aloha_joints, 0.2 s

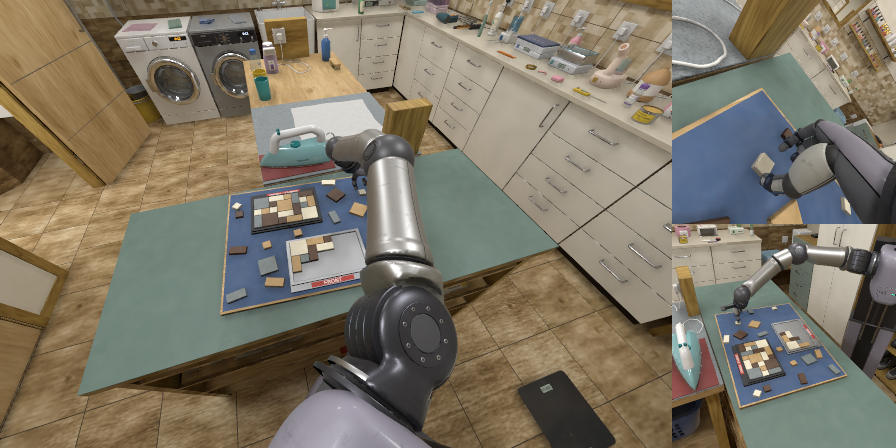R joints 113 63 13 53 100 70 -61, 354 -639 49, 0 0 -100, -69 -72 0, 22, tips 13 15 104, 13 63 105, 5 37 62, -8 34 55. Torso joints 828. Base. Head -57 52. Camera 92 -66 633, 34 -51 -79, -84 -55 0
[1.975, 1.093, 0.227, 0.927, 1.752, 1.226, -1.061, 0.28, 0.013, 0.015, 0.104, 0.013, 0.063, 0.105, 0.005, 0.037, 0.062, -0.008, 0.034, 0.055, 0.828, 0.000, 0.000, 0.000, -0.990, 0.910]

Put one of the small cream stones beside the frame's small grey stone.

[1.963, 1.089, 0.234, 0.915, 1.759, 1.226, -1.062, 0.28, 0.013, 0.015, 0.105, 0.013, 0.064, 0.106, 0.004, 0.037, 0.062, -0.009, 0.034, 0.055, 0.828, 0.000, 0.000, 0.001, -0.990, 0.910]
